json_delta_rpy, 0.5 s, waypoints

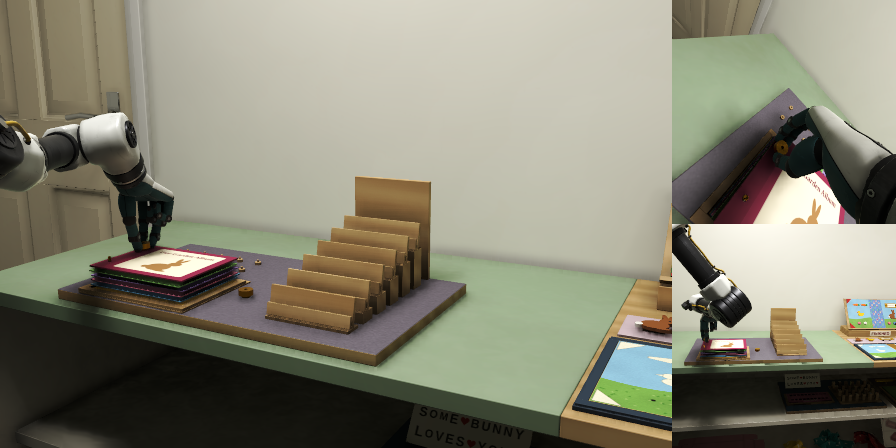R 369 -379 79, 0 1 -100, 100 -3 0, 16, tips 15 32 124, 24 62 125, 6 63 125, -10 41 57, -22 42 51. Base. Camera -793 -989 400, 95 21 -23, 21 -98 -1

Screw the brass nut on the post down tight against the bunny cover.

{"arm": {"position": {"x": 1.3, "y": 1.8, "z": 0.0}, "rotation": {"roll": -0.2, "pitch": 0.2, "yaw": -62.1}, "grip": 0.01, "thumb": {"thumb_x": 1.0, "thumb_y": 3.4, "thumb_z": -0.9}, "index": {"index_x": -1.0, "index_y": -5.1, "index_z": -1.0}, "middle": {"middle_x": -0.1, "middle_y": -5.2, "middle_z": -2.1}, "ring": {"ring_x": 0.0, "ring_y": 2.0, "ring_z": -1.0}, "little": {"little_x": 0.2, "little_y": 0.3, "little_z": -0.5}}, "base": {"forward": -0.1, "left": -0.2, "turn_left": 0.0}}
